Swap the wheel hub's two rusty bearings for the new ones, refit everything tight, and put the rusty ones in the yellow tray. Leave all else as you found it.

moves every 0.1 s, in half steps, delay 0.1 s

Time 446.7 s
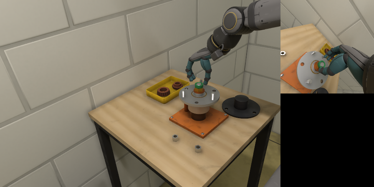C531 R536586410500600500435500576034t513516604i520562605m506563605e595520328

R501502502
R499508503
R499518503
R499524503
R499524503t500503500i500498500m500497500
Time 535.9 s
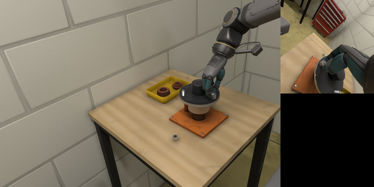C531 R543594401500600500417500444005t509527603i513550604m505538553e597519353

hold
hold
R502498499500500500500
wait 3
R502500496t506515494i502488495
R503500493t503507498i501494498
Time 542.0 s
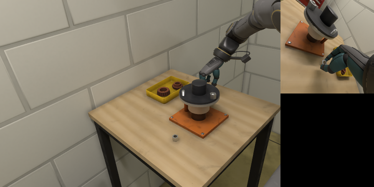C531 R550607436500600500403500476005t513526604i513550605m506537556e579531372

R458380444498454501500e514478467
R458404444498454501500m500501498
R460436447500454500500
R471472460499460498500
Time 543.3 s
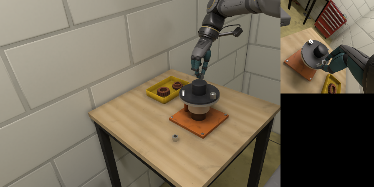C531 R540588423500600500423500437005t513526604i513550605m506538553e580529368

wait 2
R502502499
R503506501
R503510501
R503512501
R503514501
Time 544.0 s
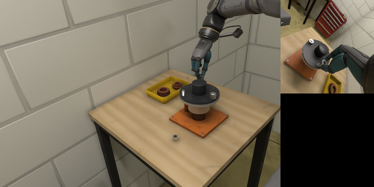C531 R540590423500600500423500437005t513526604i513550605m506538553e580529369

R502514499
R501516502
R501514502
R501512502
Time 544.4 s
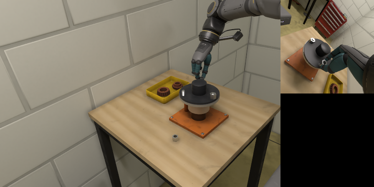C531 R540592423500600499423499437005t513526604i513550605m506538553e579529369

hold
Rt502514496
hold
hold
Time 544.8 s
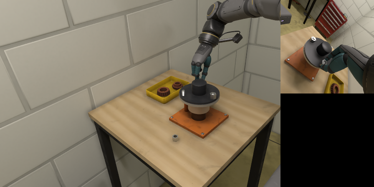C531 R540593423500600500423500437005t513526604i513551605m506538553e579529369

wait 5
R501498502500546500500t503515495i503484494
R501498502502592499500t503517494i503483493
R503498501502630499500i503482493
R504498499500640500500
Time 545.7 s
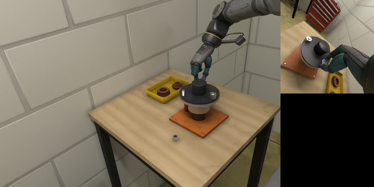C531 R540593423501600500402501482005t513526604i513550605m506538553e585524362

R503500498498634501500
R505500497498626501500
R503500498500614500500
R501500497502602499500
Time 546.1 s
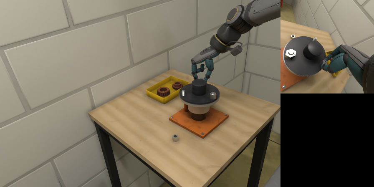C531 R541593423501600499414501551004t513528604i513552606m506538553e602518351

R501500497503592501500
R498500497503586501500
R498500497500588500500
R498500497500592500500
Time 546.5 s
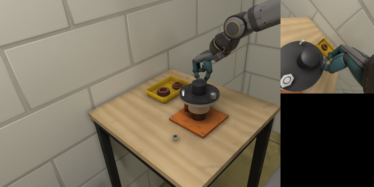C531 R541593423499600499445501583004t512528604i513552606m506538553e607518348

R499498498502588499500
R499498498503562498500
Rt503510497i502487496
Rt501502499i501497499
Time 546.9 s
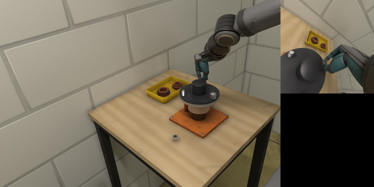C531 R541593422499600500482500598004t512528604i513552606m506538553e603518348

R497500499502492499500t500499500i500501500
R497500499499460498500t500499500i500501500
R498500501499428498500t500498500i500501500
R502500503499412498500t500497500i500501500
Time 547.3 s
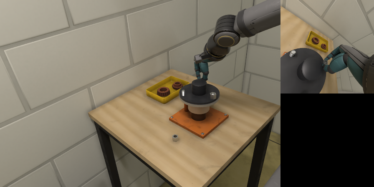C531 R540593422500600499465501594007t512527604i513555606m506538553e605518348

R502498503500410500500t500495500i500504499m500500502
R501498504500414500500m500500503
R501498504501412502500t501497501m500500505
R498498504501404502500i500501500m500500505
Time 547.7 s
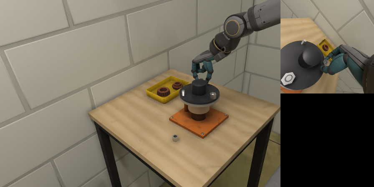C531 R541593422501600499424502565013t512522604i513559605m506538556e606518350

R496498505501394502500i500499500m500500505
R493496504502380503500m500499504
R493496504501368504500m499499503
R495496503501360504500
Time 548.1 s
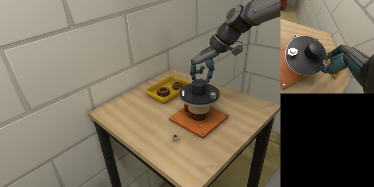C531 R540593423501600500400501496013t513521605i513558605m505536561e593520356

R496500501499356503500
R499502498498380501500t500506500i500495500m500500501
R500502500498424501500i501490500
R502500499i500495500
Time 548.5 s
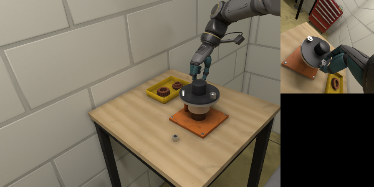C531 R540593423500600500421500438007t513525605i513553606m505536562e580528368

Rt500501500i500494500
R502500499500522500500t500505498i500496498
R501500502499568498500t501512496i502489496m500500498
R503498501500610500500t502519493i503484493m500500497
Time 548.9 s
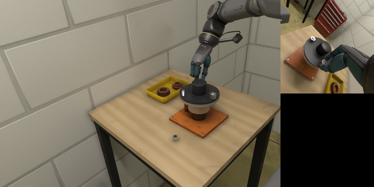C531 R540593423501600500411501454005t512526604i513551605m505537562e582527367

R503498501500636500500
R504498499498638501500t503518494m500500497
R503500498498630501500m500500497
R503500498500620500500
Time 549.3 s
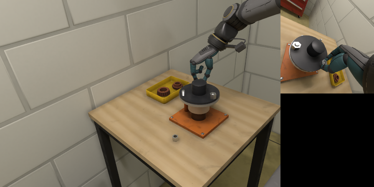C531 R540593423501600499404501529004t511527604i513551605m505537558e596519354

R503500498502608499500m500500497
R501498497503598501500
R499498498503590501500
R498498497501588502500t505515495m500500498
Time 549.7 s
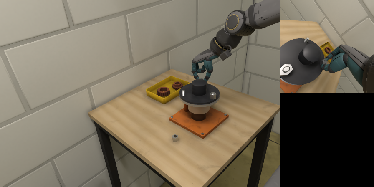C531 R541593423500600499435501576003t511528604i513552605m505537556e606518349

R498498497501592502500
R497498499503596501500
R497498499504576499500m500501498
R497498502503546498500t504513496i502485495
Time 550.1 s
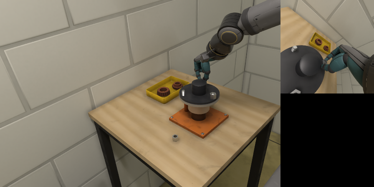C531 R541593422499600500478500598004t511528604i513552605m505537553e604518348

R498498501502518499500t502506498i501494498m500500499
R498498501500502500500t500500499i500501500m500499501
R498498501500474500500t500499500i500502500
R498500501499442498500t500499500i500502500
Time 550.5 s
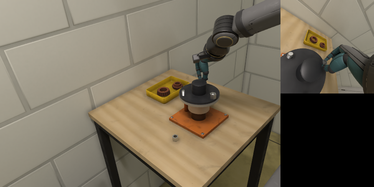C531 R540593422499600500475500597006t511527604i513555605m505537554e603518348

R499500503499418498500t500498500i500502500
R501500504500412500500t500497500i500503500
R501498504501414502500
R501498504501414502500t501497500i500501500m500500503
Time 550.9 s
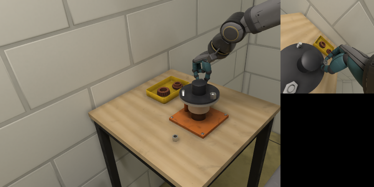C531 R541593422500600499437501578010t511524604i513557605m505536554e606518349

R498498504500408500500t501497500m500500505
R497498502501396502500t502498500m500500505
R495496503502384503500m500500505
R495496503501370504500m500500504
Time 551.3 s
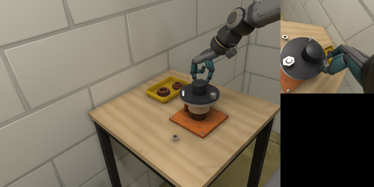C531 R541593423501600499403501524012t512522604i513558605m505536560e599519353

R495496503501362504500t500499500m500500502
R494500502499356503500m500500502
R497500499499364503500t500502500i500497500
R499502498498404501500t500508500i500495500
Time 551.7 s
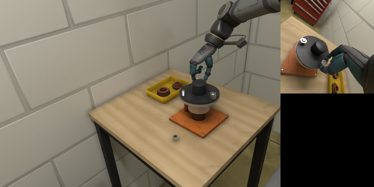C531 R540593423501600500411501455012t512521604i513557605m505536562e584526366

Rt500509500
R502500499t500503500i500495500
Rt500497500i500495500
Rt500502499i500498499
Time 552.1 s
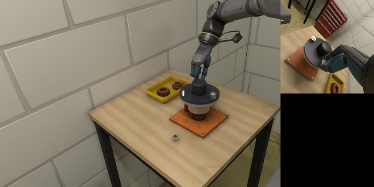C531 R540593423500600500423500437007t512524604i513552606m505536562e581529370

Rt501510498i501493498m500501499
R501500502500500500500t502517495i502488495m500500497
Rt502512497i501492497
Rt502508498i501494498m500500497
Rm500500497
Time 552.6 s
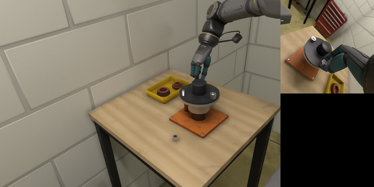C531 R540593423500600500423500437005t512526604i513552605m506536559e581529370

R500498500500528500500
R501498502500574500500m500500497
R503498501500614500500
R504500499500636500500
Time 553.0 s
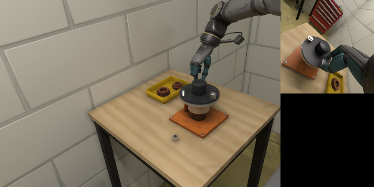C531 R540593423501600500407500464005t512527604i513551605m506537556e585525364

R503500498500638500500t502510497i501492498m500500498
R505500497500634500500t504512496i501491497m500500498
R503500498500622500500t505514496i502488496m500500498
R502500496501608502500t506514495i502486495m500501498
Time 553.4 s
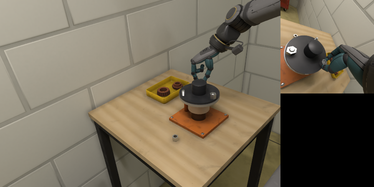C531 R541593423501600499408502539002t510529603i513551605m506537554e600518352

R499500496501596502500t506514495i503484494
R498500497501588502500
R495500496501586502500
R495500496502590499500
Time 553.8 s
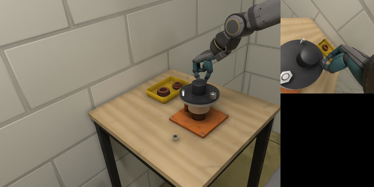C531 R541593423500600498441501581002t510530603i513551605m506538553e606518348

R496498498503594501500
R494498499504574499500
Rt506511496i502486495
Rt503505499i501494499
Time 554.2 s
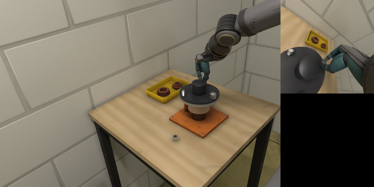C531 R541593423499600500481500598002t510529603i514551605m506538553e603518348

R496498501500502500500t501500500i500501500
R496498501500474500500t500499500i500502500
R496500501497442499500t501499500i500502500
R497500502499418498500t501498500i500502500
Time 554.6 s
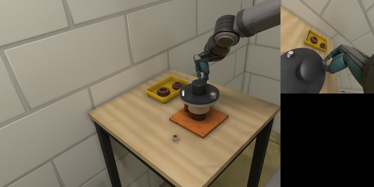C531 R541593422500600500470500595006t508527604i513555606m506538553e604518348

R499500503500412500500t501497500i500502500
R501498504501414502500i500502499
R501498504501416502500t501497500i500501500
R498498504501412502500t502497501m500499504
